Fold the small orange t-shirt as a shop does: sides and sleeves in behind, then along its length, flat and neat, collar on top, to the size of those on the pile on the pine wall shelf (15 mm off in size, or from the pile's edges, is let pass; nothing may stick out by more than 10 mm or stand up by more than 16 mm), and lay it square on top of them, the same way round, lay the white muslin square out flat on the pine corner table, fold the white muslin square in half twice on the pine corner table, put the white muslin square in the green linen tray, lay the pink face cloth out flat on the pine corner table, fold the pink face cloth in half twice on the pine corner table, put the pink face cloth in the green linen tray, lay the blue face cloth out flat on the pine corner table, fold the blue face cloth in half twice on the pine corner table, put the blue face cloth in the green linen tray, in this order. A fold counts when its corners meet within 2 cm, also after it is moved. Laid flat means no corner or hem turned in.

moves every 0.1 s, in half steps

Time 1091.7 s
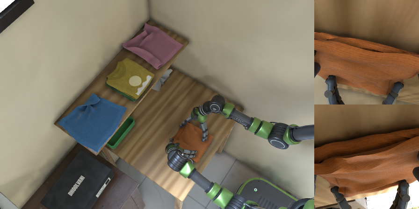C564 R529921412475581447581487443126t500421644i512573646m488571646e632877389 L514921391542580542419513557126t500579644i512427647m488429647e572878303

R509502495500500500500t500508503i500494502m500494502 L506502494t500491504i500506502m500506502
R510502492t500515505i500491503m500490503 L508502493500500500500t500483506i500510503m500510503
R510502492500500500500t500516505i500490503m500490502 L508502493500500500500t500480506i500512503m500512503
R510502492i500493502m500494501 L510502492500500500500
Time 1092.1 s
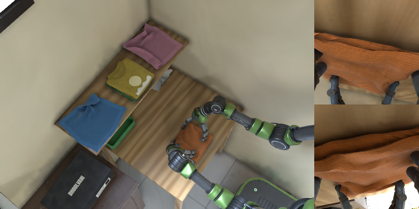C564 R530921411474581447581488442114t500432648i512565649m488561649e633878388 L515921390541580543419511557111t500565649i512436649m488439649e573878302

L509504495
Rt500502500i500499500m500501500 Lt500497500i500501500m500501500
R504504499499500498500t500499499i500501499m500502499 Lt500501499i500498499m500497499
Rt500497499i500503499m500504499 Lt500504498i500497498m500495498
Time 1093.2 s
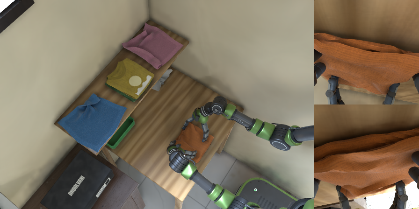C564 R530921411474581448581489443119t500430646i512567647m488565647e634878387 L515921390542580543419511558115t500567646i512434647m488436647e574879302

L502500499
R500496500496500493500 L500494500496500493500
R497490503492500488500 L496490501492500488500
R495486504490500484500 L493484504489500485500
R492484507490500484500t500499500 L491482505489500485500
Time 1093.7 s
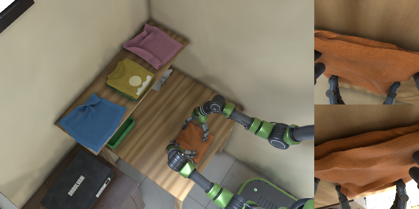C564 R530920411478581445580483443120t500429646i512568647m488566647e631877389 L515920390545580540420517557116t500568646i512433647m488436647e571877304

R488482508491500486500 L488482508492500488500
R487482511t500498499i500503499m500505499 L486480509t500504499i500496500m500493500
R485480511m500505500 L485480511497500497500
R485478511m500505500 L483476512
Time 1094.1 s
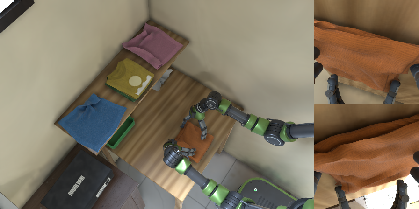C564 R528918413483580442579476444124t500428646i512570647m488569646e626874392 L513918392549579537421523556123t500571645i512430646m488430647e567875307

R483472512501500502500 L485472511500500500500
R484468510 L485468511501500504500t500501500
R486464509503500503500 L487464511504500505500
R488462508504500505500 L488464508
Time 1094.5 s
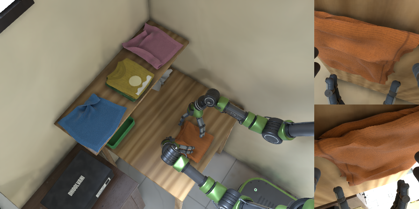C564 R525914415482580442579477444126t500427645i512571646m488571647e624872393 L510913394549579537421522556126t500572645i512429646m488429647e565873309

R493470504 L493472504
hold
R500492500 L500492500
hold
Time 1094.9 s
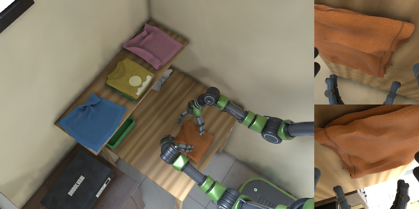C564 R524910416481580443580479443126t500427645i512571646m488571647e623872394 L509910394548579538420521557126t500572645i512429646m488429647e564872309

hold
Rt500502500i500499500 Lt500499500i500501500
R501500502t500510500i500490500m500491500 L500498500t500490500i500510500m500509500
R498500505t500513500i500488500m500488500 L497500503t500487500i500512500m500512500
R496500506t500512500i500488500m500489500 L495500504t500488500i500512500m500511500
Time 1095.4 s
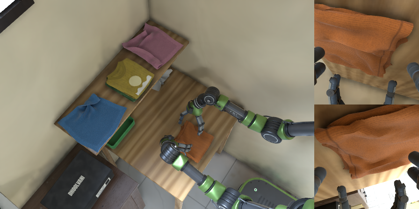C564 R524910416481580443580479443107t500438646i512561647m488562647e623871394 L509910395548579538420521557107t500562646i512439647m488438647e564872310

R494498508t500512500i500489500m500490500 L493500504t500488500i500511500m500511500
R496498508t500512500i500488500m500489500 L495500504t500488500i500512500m500511500
R496498508t500512500i500488500m500489500 L495500504t500488500i500512500m500511500
R496500506t500512500i500488500m500489500 L495500504t500488500i500512500m500511500
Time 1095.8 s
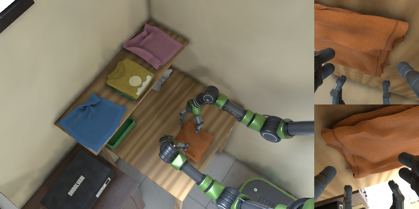C564 R523910417481580443580479443081t500451645i512548647m488550647e622870395 L508910395548579538420521557081t500549646i512452647m488450647e563871310

R496500506t500512500i500488500m500489500 L495500504t500488500i500512500m500511500
R496500508t500512500i500488500m500489500 L493498504t500488500i500512500m500511500
R496500508t500512500i500488500m500489500 L493498504t500488500i500512500m500512500
R496500508t500512500i500488500m500488500 L493498504t500488500i500512500m500512500
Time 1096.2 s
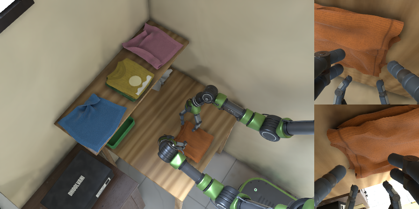C564 R522911419481580443580479443054t500465646i512535647m488538647e621870396 L506910396548579538420521557054t500535646i512465647m488463647e561870311

R496500508t500512500i500488500m500488500 L495500504t500488500i500512500m500512500
R494500508t500505500i500494500m500487500 L495500504t500495500i500507500m500512500
R494500508t500505500i500495500m500494500 L495500504t500495500i500505500m500506500
R496498508498500501500t500503500i500496500m500494500 L493500504t500497500i500504500m500506500
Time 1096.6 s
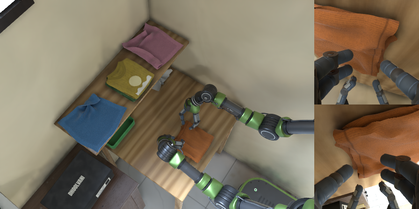C564 R521911420481580443580479444035t500474646i512526647m488526647e620868397 L505911397548579538420521557035t500527646i512474647m488474647e560869312

R496498508t500506499i500495499m500497499 L493500504t500494499i500504499m500503499
R496500508t500502500i500498500 L493498504t500498500i500502500
R496500508i500499500 L495498504m500501500
R496500508 L495500504
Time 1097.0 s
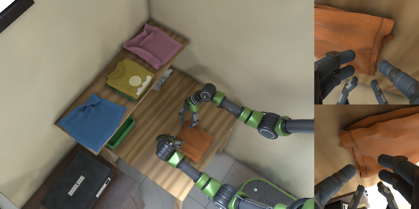C564 R520911421481579442580479444029t500477645i512523647m488523646e619867398 L504911398548579538420521557030t500524645i512477647m488477646e559868313

R496498508t500499500 L495500504
R496500508 L495500504
R496500506 L493498504
R496500506 L493500504
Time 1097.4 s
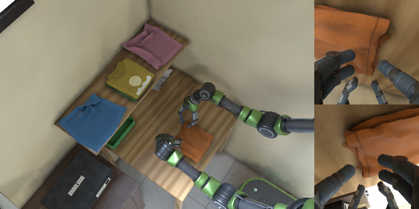C564 R519911423481579443580479444030t500476645i512523647m488523646e618866399 L503911399548579538420521557030t500524646i512477647m488477647e558867314

R496500506 L493500504
R496498508 L494500502
R494498508501502502500 L494498502
R494498508 L495498504
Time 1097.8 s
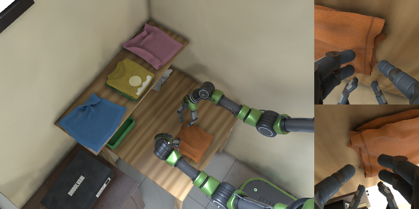C564 R518911424480579443580479443030t500476645i512523647m488523646e617865400 L501911400548579538420521557030t500524646i512477647m488477647e557866314

R496500508 L495500504
R496500508 L495500504
R496500508 L493500504
R496500508 L493498504
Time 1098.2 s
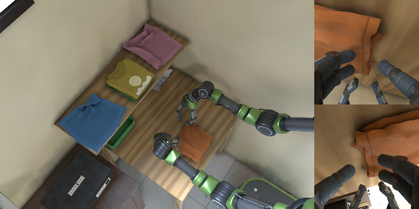C564 R517912425480579443580479443030t500476645i512523647m488523646e616864401 L500912400548579538420521557030t500524646i512477647m488477647e556865315

R496500506 L493498504
hold
hold
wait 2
R502506499 L503508497
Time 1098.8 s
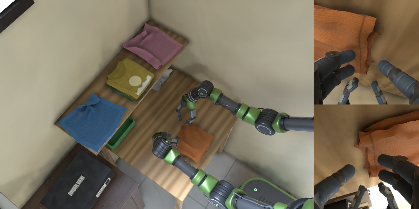C564 R516912426480579443580479443030t500476645i512523647m488523646e615863401 L499911401548579538420521557030t500524646i512477647m488477647e555864316

R502514499 L503516497
R502522499 L505524496
R504526499498500501500 L503526497
R504526499 L505526496
